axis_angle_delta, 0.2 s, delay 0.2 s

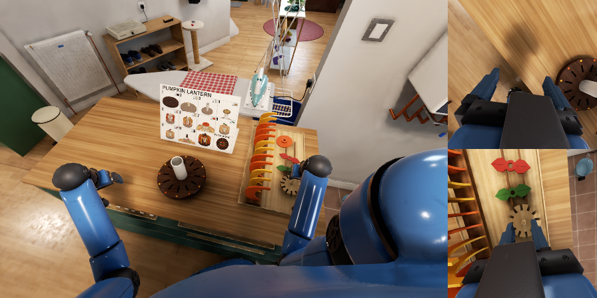R 376 -438 966, 30 -17 -94, -51 -86 -1, 36. L 536 312 1029, 37 8 -93, 21 -98 0, 94. Base. Camera 101 -22 1681, 57 -18 -80, -30 -95 0

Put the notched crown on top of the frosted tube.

right position: 0.0 -0.1 -1.8; rotation: -0.96 0.07 -0.29 0.3
left position: 0.0 0.0 0.0
base: 0.0 0.0 0.0
